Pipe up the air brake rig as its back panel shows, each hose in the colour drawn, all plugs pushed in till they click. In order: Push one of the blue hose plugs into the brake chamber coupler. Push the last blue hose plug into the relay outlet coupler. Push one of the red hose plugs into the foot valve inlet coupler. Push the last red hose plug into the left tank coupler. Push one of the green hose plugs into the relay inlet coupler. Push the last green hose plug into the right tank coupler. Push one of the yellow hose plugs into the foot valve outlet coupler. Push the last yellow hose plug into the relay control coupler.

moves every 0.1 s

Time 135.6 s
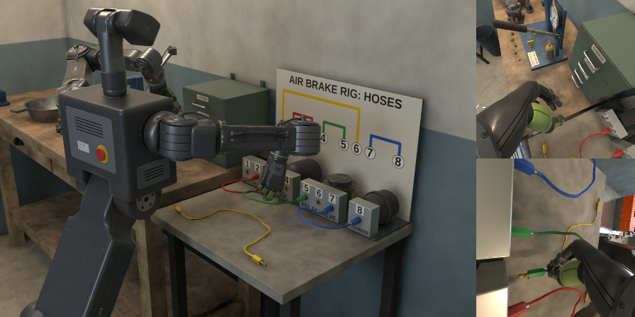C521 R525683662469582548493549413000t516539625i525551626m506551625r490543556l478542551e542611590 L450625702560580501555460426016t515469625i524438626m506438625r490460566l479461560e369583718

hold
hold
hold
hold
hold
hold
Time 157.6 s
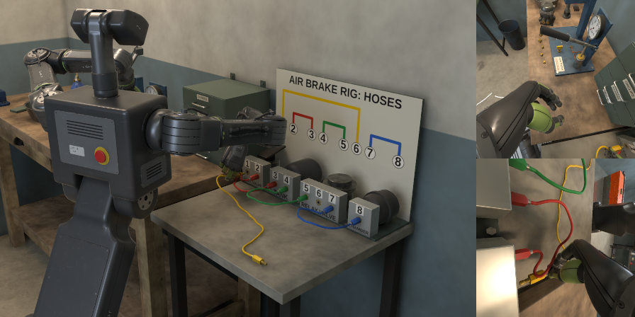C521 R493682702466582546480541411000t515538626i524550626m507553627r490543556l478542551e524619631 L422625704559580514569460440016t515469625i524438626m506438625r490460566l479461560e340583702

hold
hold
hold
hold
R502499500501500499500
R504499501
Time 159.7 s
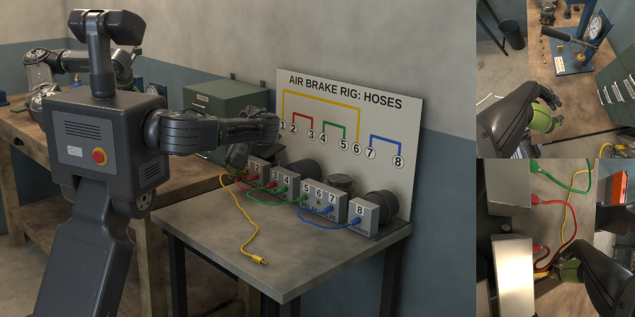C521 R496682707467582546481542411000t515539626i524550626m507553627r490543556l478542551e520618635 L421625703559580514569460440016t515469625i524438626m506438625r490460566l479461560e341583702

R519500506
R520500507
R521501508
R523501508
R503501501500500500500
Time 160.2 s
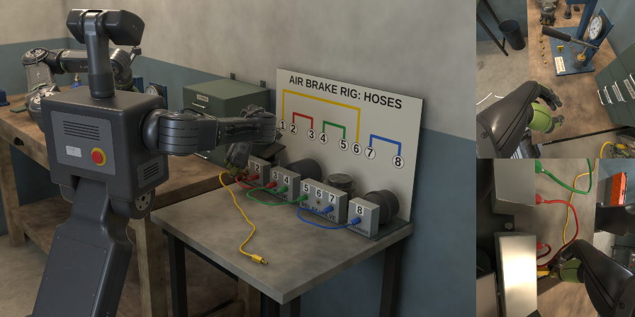C521 R497681708466582546481542411000t514540626i524551626m506553627r490543556l478542551e518618636 L421625703559579515569460440016t515469625i524438626m506438625r490460566l479461560e341583702

hold
hold
hold
R507499501
hold
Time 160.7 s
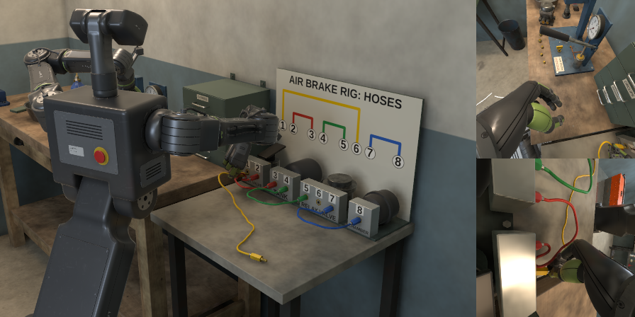C521 R496682708465582545482541411000t514540626i524550626m506553627r490543556l478542551e518619636 L422625704559580514569460440016t515469625i524438626m506438625r490460566l479461560e341583702

hold
R504500497
R499499494
R496499492
R492498491
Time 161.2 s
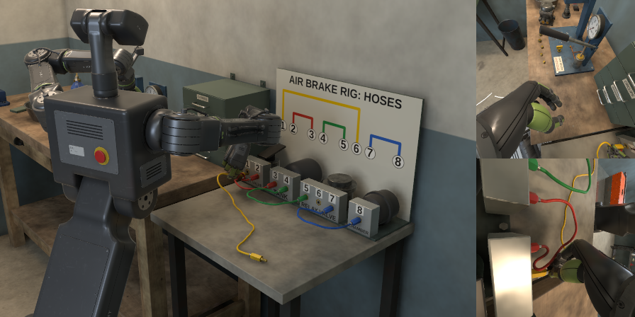C521 R495682706466582546481542411000t515540626i525550626m507553627r490543556l478542551e521619634 L423625704559580514569460440016t515469625i524438626m506438625r490460566l479461560e341583702

R489498490
R489498490
R493498493
hold
hold
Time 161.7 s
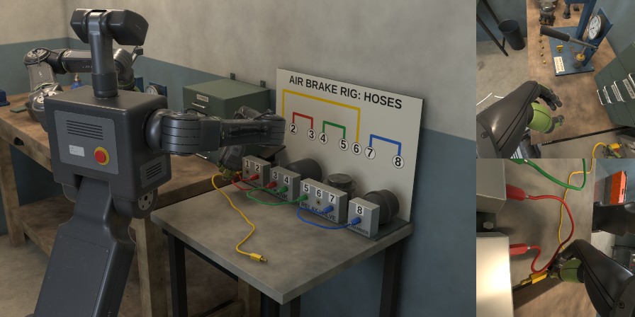C521 R491682703466582546481542411000t515540626i525550626m507553627r490543556l478542551e523619632 L422625704559580514569460440016t515469625i524438626m506438625r490460566l479461560e340583702

hold
hold
hold
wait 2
R500499499
hold
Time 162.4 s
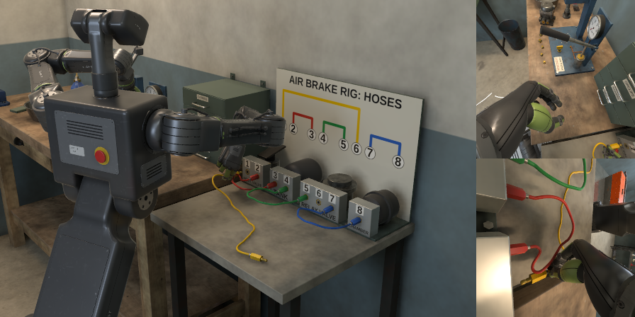C521 R491682703466582546481542411000t515540626i525550626m507553627r490543556l478542551e523619632 L422625704559580514569460440016t515469625i524438626m506438625r490460566l479461560e340583702

hold
R500499498
hold
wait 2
R502499499
R504500500
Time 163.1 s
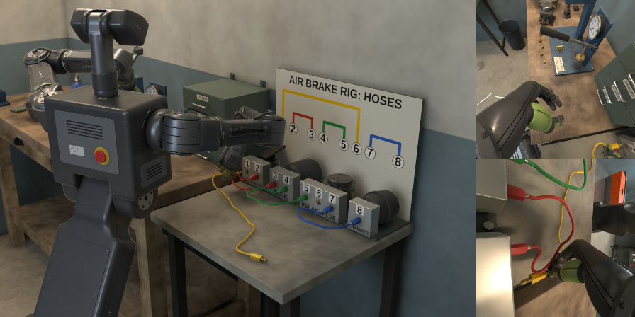C521 R491682703466582546481542411000t515540626i524550626m507553627r490543556l478542551e523619632 L422625704559580514569460440016t515469625i524438626m506438625r490460566l479461560e340583702

R505500500
R505499500
R505499500
R505499500500501500500
R505499500
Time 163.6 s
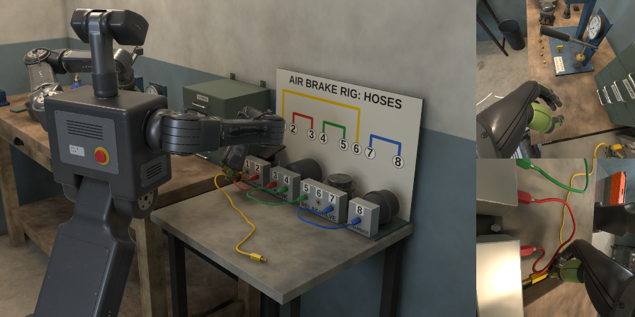C521 R494682704466582546481542411000t515540626i524550626m507553627r490543556l478542551e522619632 L422625704559580514569460440016t515469625i524438626m506438625r490460566l479461560e340583702

R505499500
R505500500
R505500500
R504499501
R504499502
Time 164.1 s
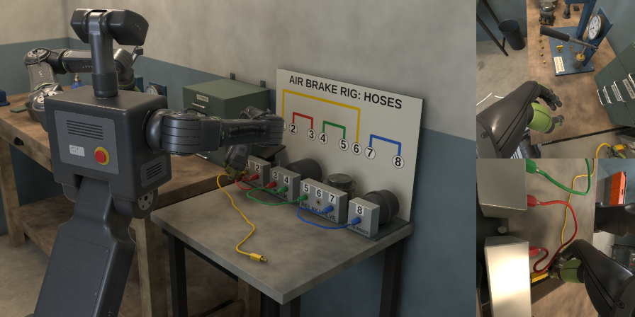C521 R496682705466582546481542411000t515540626i524550626m507553627r490543556l478542551e522619633 L422625704559580514569460440016t515469625i524438626m506438625r490460566l479461560e340583702

R505499502
R505499502
R505499502
R506499503501501500500
R507499504
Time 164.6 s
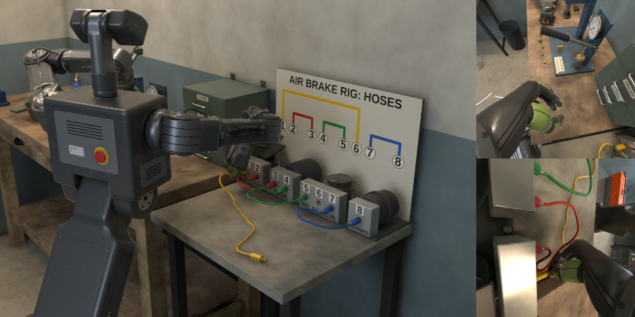C521 R497682706466582546480542411000t515540626i524550626m507553627r490543556l478542551e520619634 L422625704559580514569460440016t515469625i524438626m506438625r490460566l479461560e340583702

R508499504
R508499503
R508498503
R509498504
R511498504
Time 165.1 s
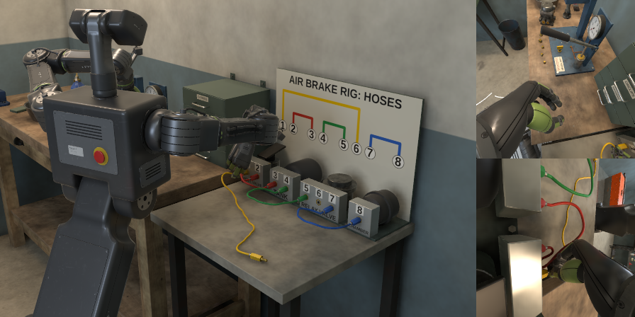C521 R499682708465582546481541411000t515540626i524550626m507553627r490543556l478542551e518619636 L422625704559580514569460440016t515469625i524438626m506438625r490460566l479461560e341583702

R512499505
R513499506
R514499506
R513499506
R514498506
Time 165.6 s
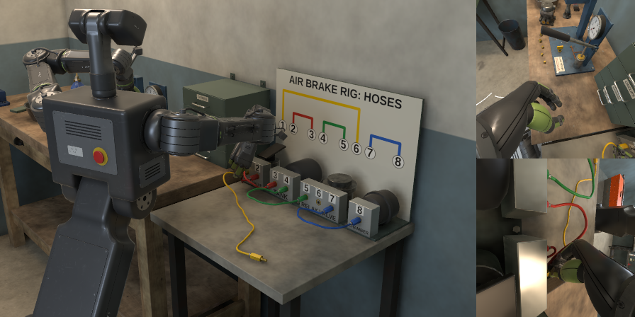C521 R501682709464582545481541411000t514541626i524550626m507554627r490543556l478542551e516619638 L422625703559580514569460440016t515469625i524438626m506438625r490460566l479461560e341583702

R516498507
R517498508
R518498509
hold
hold
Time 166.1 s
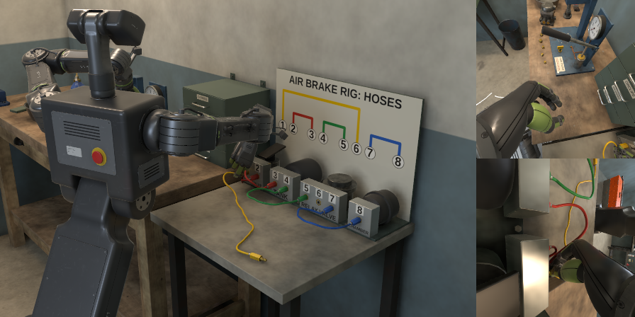C521 R501682709464582544481540410000t514543625i524551626m506555628r490543556l478542551e514619639 L421625703559579515569460440016t515469625i524438626m506438625r490460566l479461560e341583702

R517499507
hold
R516499506t508549470i491474486m497470481
R512499502t506536481i495485493m498479487r500499502l500499501
R507499499t503509495i499499498m500495495r500498506l501498506
R505499497t501491499i500510499m500506497r500499506l500499506
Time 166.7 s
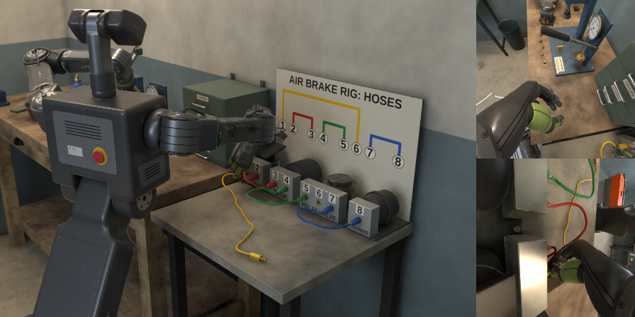C521 R501682709465582546481541411000t513543625i524553626m506558628r490542560l478540554e517619637 L422625704559580514569460440016t515469625i524438626m506438625r490460566l479461560e341583702

R503499495t502487499i500511499m500506497r500499504l500499504
R504497495t504485499i499511499r500500502l500500502
R504493493t504488500i499509500m500502499r500500502l500500502
R506484488t504492500r500500502l501500502
R507475482500498499500t502497501i501505501m500499501r500500502
